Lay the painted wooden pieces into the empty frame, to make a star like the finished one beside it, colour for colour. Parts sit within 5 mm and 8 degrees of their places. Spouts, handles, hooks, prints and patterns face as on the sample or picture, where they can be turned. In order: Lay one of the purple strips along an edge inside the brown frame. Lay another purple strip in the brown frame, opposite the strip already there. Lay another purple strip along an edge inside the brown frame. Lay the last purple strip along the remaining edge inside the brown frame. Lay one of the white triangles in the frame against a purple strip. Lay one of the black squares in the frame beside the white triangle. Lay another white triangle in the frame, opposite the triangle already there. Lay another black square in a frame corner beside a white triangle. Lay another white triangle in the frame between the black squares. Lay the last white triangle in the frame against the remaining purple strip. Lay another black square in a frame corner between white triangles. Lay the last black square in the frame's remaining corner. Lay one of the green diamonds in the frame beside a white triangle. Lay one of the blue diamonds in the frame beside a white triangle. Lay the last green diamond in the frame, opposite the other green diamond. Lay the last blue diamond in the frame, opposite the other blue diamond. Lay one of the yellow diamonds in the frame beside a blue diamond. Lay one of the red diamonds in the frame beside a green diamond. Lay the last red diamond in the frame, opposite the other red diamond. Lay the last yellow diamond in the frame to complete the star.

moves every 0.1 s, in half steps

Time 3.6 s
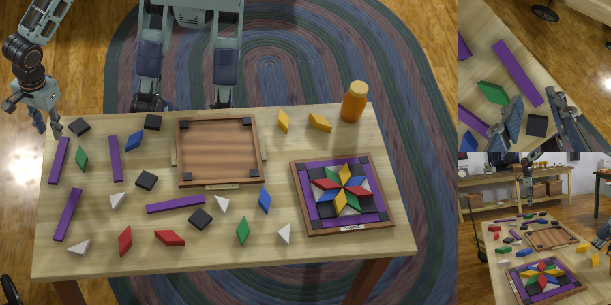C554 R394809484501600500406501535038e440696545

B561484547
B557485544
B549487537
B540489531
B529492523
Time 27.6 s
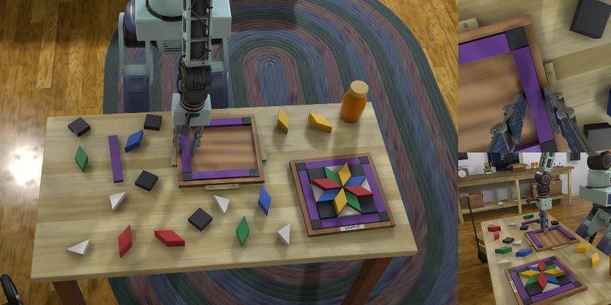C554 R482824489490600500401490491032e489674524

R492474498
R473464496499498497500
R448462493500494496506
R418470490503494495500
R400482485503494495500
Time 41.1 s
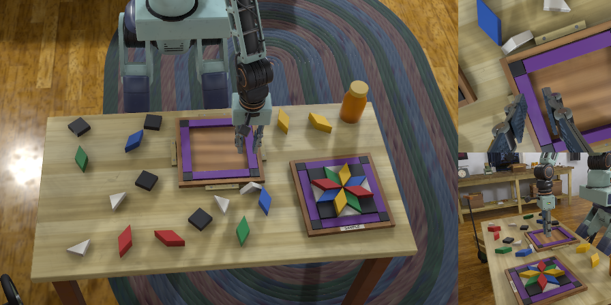C554 R524814482501600500400501500028e500673529

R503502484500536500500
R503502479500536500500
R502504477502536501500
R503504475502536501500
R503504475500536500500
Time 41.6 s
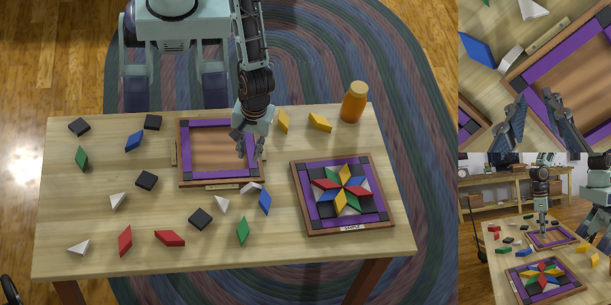C554 R524815477500600501405500531028e504676527

R502504477500534500500
R502504472500536500500
R504504473500536500500
R503504475499534502500
R503504475498534499500
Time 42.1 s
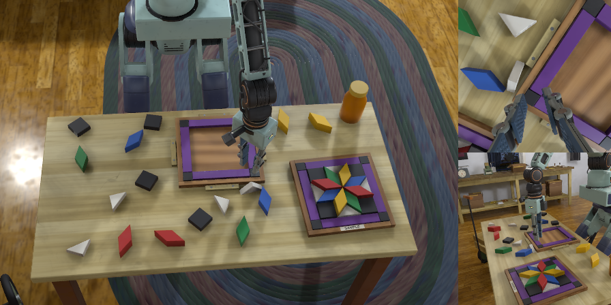C554 R525816469500600501422500563028e508680525

R503504475500536500500
R501504474500536500500
R504506473500536500500
R503506475500536500500
R504504478499534502500
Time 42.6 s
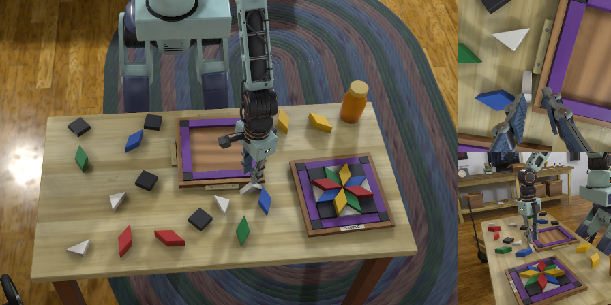C554 R526817463500600501445499583028e511685522

R503504484499532502500
R501504489498530499500
R499504493498524499500
R500502496500512500500
hold
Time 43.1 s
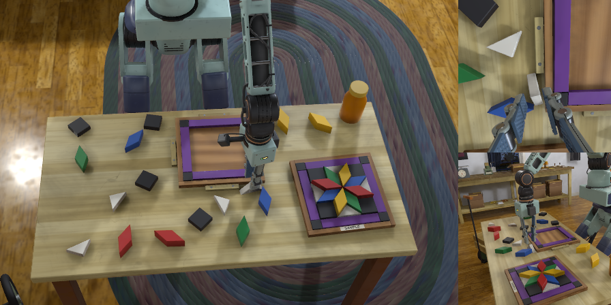C554 R526818459500600500468500595028e514688522

R500500500
hold
R500502500
R500512500500502500500
R497524501500506500500
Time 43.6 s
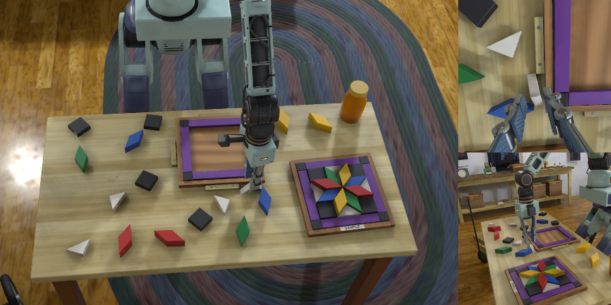C554 R526819459500600500469500595028e514688522

R497524501
R499518502
R500510500
R500506500
R500502500
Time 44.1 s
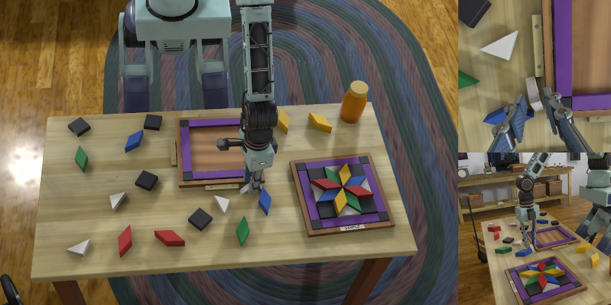C554 R526823459499600500471500596028e515691520

hold
R500500500500500500484
hold
hold
hold
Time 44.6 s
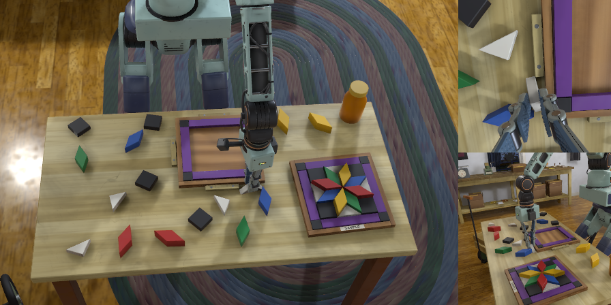C554 R526823459500600500471500596016e515691520

hold
hold
R500498500500500500494
R500494500
R500490500
R500482500
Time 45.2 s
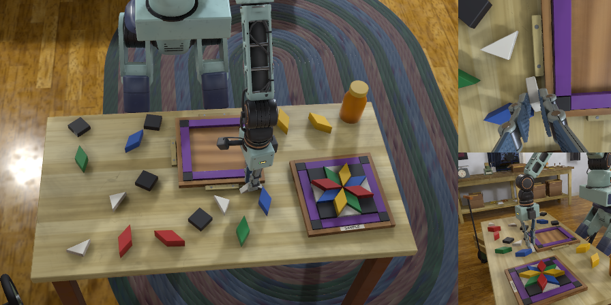C554 R526822459500600500471500596016e515690521

R500472500499498497500
R499464502500486491500
R497462507501474485500
R490464515501470480500
R486470524499470479500
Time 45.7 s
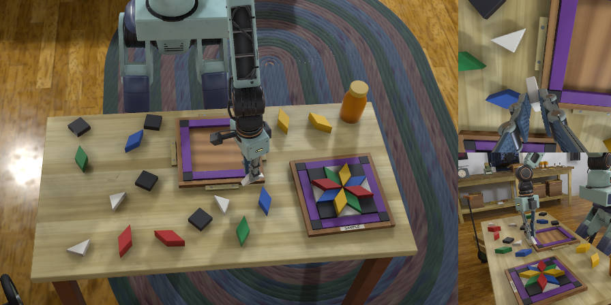C554 R525813461509600500457504590016e505682522

R481480531499470479500
R479488534499468479500
R478494536497468479500
R478496536494470480500
R478498536493470479500
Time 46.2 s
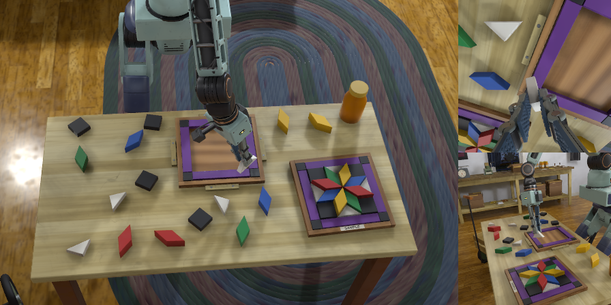C554 R520810470528596502435517574016e486674522

R476500537493470479500
R476500537492470480500
R477500538490470480500
R478500536488472479500
R476500537489472477500
